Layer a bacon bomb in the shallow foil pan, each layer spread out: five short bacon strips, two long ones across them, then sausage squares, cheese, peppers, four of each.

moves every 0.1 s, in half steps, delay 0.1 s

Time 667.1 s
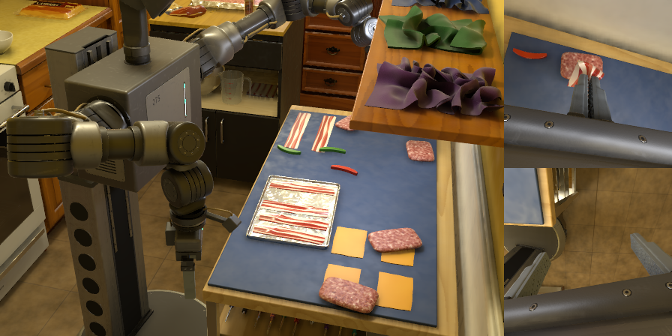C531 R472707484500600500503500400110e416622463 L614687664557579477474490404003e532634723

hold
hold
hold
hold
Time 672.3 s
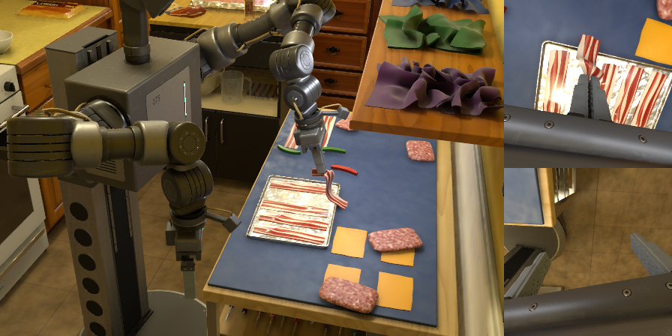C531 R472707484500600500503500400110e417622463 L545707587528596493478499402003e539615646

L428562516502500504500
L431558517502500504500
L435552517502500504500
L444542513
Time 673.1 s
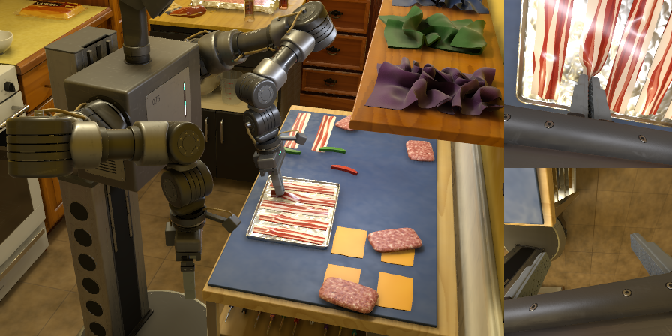C531 R472707484500600500503500400110e417622463 L520727592525597494478500402003e539625632

hold
hold
hold
hold
L502472504501500506500
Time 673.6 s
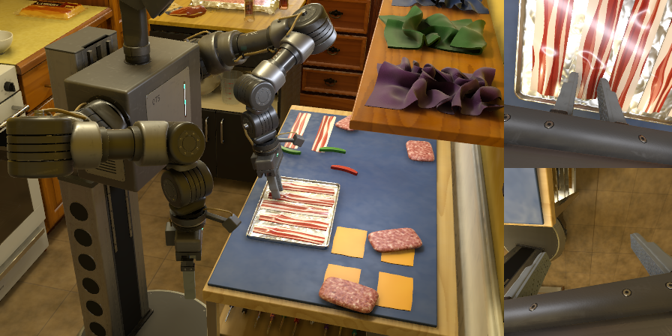C531 R472707484500600500503500400110e417622463 L519727592524597494478500402027e539626631

L501448513502498514500
L506448537502484523500e518466591
L511468566498470529500e531488618
L518484585497454537500e539512643
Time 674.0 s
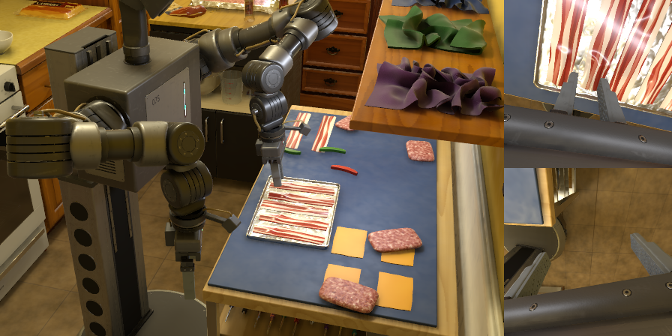C531 R472707484500600500503500400110e417622463 L520719597513599497485498401027e541621641

L520498594498444538500e535530654
L518504600500438533500
L518502604500434529500
L519502606502432523500
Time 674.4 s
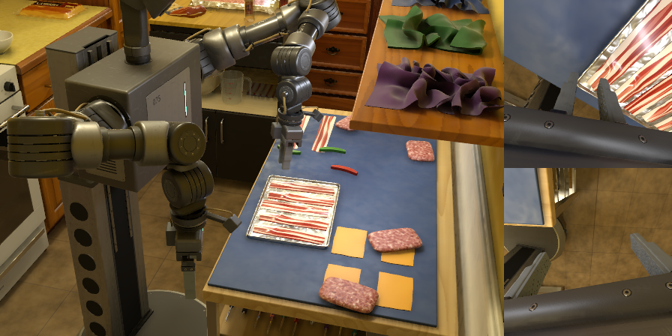C531 R472707485500600500503500400110e416622463 L524718617489599495527498404027e547626672

L520504608504430522500
L520504608508430521500e465530638
L521504610507430519500e451530636
L520502608507432514500e441534629
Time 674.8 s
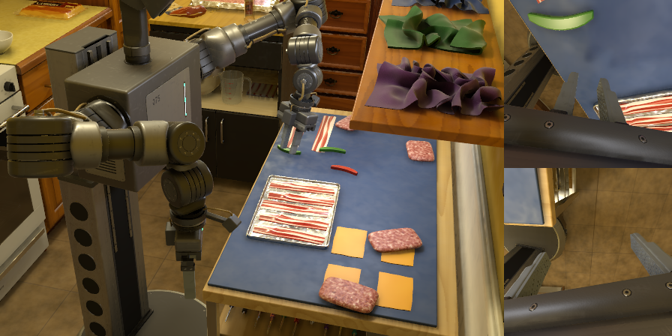C531 R472707485500600500503500400110e416622463 L528719640478597489570508429027e543634704

L520502608505432511500e431540625
L517502593502442499500
L514502577496454486500
L510502555494474478500
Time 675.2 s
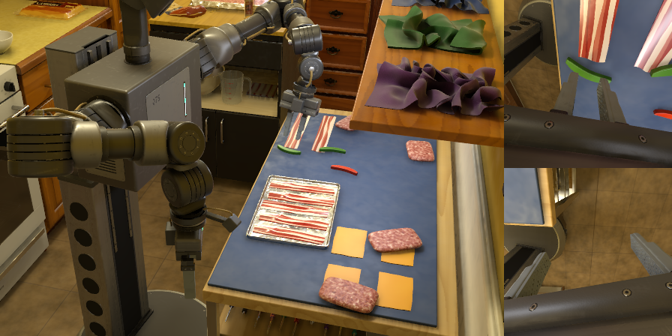C531 R472707485500600500503500400110e416622463 L532719661481596480594512467027e529642730

L507500534495488480500
L505500515499496487500
hold
hold
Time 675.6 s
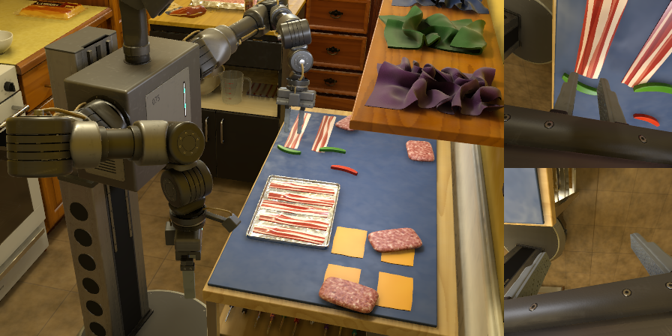C531 R472707485500600500503500400110e417622463 L533720667494597475597500476027e518648742

hold
L498518501
L499536503
L499544503
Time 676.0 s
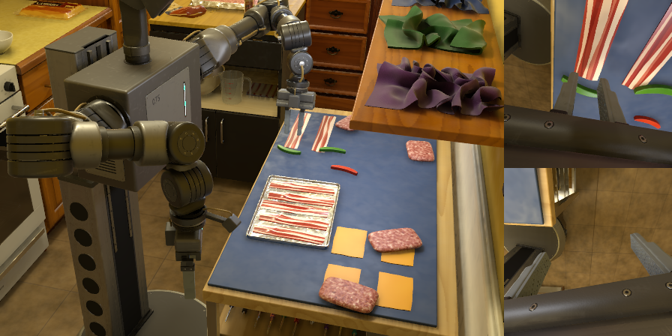C531 R472707484500600500503500400110e417622463 L533722667494597476597500476027e519649742

L501538502
L500526500501500497500
L500514500
L498506501
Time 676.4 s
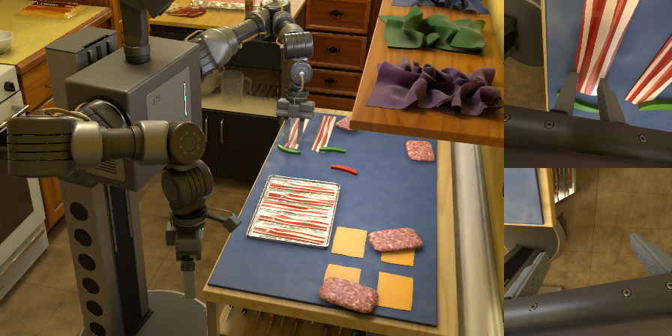C531 R472707485500600500503500400110e417622463 L533729668494597476597500475027e519652742

L498506501500500500490
L500506500498500501490
L500506500498500501490
hold
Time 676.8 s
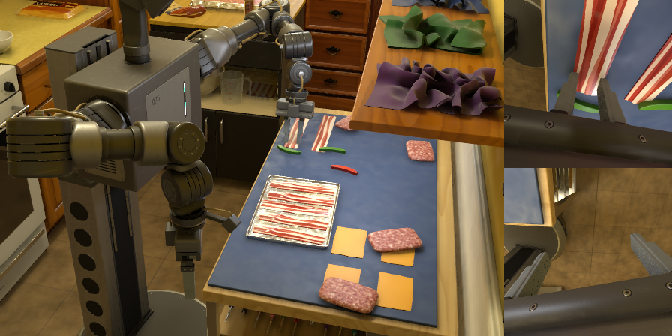C531 R472707484500600500503500400110e417622463 L533729668494597476597500475022e519652742

L500506500500500500491
L500506500500500500491
L500506500500500500491
L500506500500500500497
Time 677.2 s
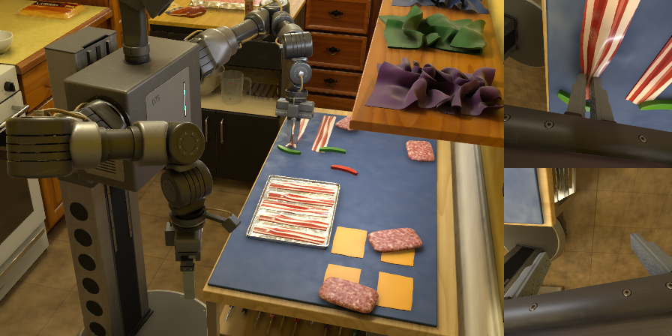C531 R472707484500600500503500400110e417622463 L533729668494597476597499475008e519652742

hold
hold
L501492502
L502466504
L502440504499500503500
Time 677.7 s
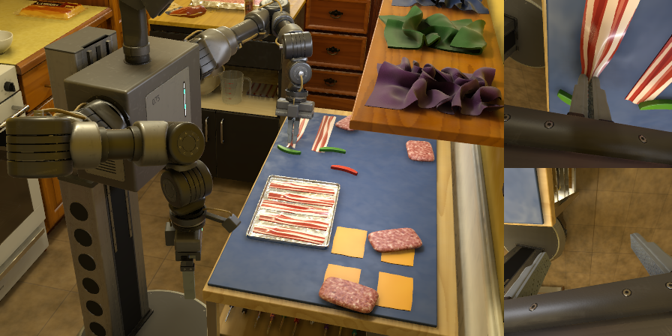C531 R472707484500600500503500400110e417622463 L533728668494597476597500475003e519652742

L500422504497502504500
L499414503496502506500e486470504
L499408498497500508500e491460500
L498404492497500508500e494448492
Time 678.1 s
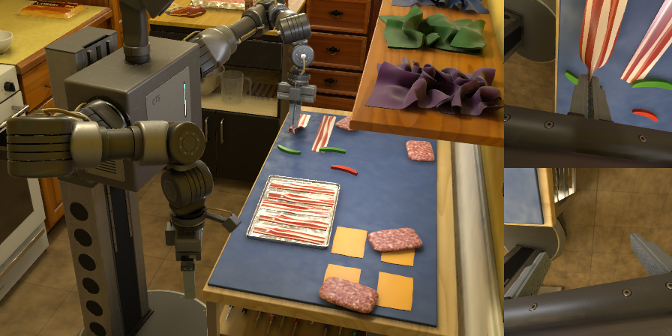C531 R472707484500600500503500400110e417622463 L533713669492596474597501475003e516648743

L496398482495502509500e494438487
L493394477495502509500e494432483
L491394476495502509500e495436480
L492406477497500508500
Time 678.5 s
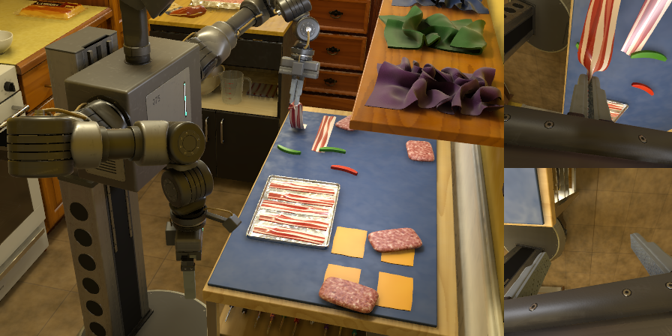C531 R472707485500600500503500400110e417622463 L532692666486595471596506474003e515636741

L496426482498500505500
L497454488
L499480494498500501500
hold
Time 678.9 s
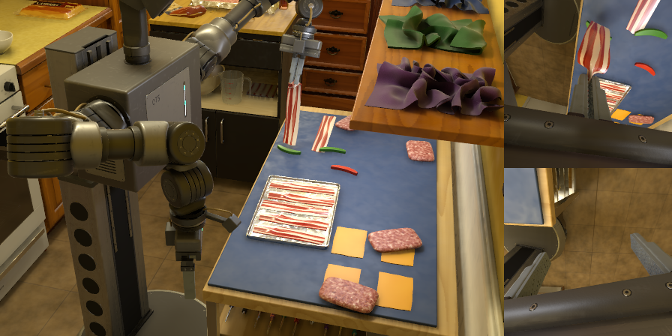C531 R472707484500600500503500400110e417622463 L531676662483594470596509474003e515626737

hold
hold
hold
hold
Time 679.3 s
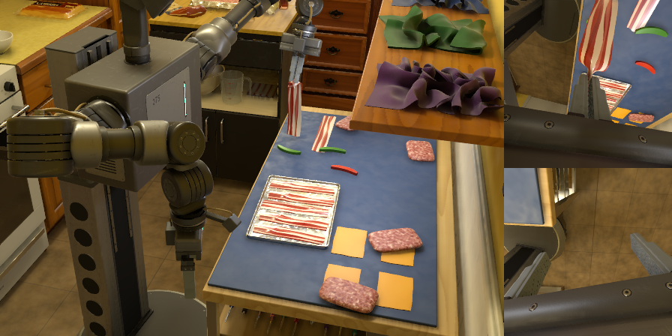C531 R472707485500600500503500400110e417622463 L531676662483594469596509474003e515626737

hold
hold
hold
hold
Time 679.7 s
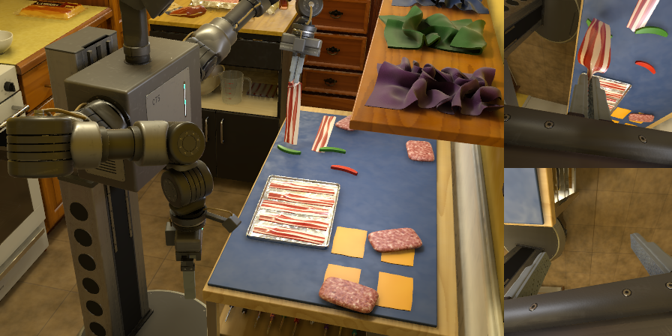C531 R472707484500600500503500400110e417622463 L531676661483594469596509474003e515626737

hold
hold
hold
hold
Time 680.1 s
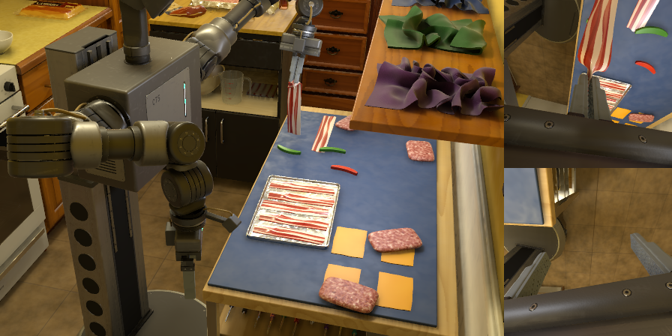C531 R472707484500600500503500400110e417622463 L531676661483594469596509474003e515626737

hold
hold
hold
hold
